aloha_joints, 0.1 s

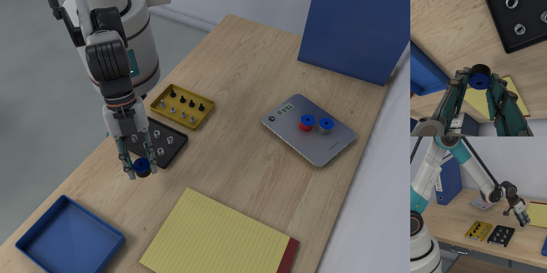R joints -4 35 150 0 66 0, 664 48 101, 40 2 -91, -8 100 -1, 39. Torso joints 215. Camera 1091 130 736, -59 10 -80, 23 97 -4
[-0.077, 0.604, 2.612, -0.007, 1.152, 0.000, 0.32, 0.215]

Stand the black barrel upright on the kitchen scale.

[-0.156, 0.602, 2.590, 0.000, 1.151, 0.000, 0.25, 0.215]
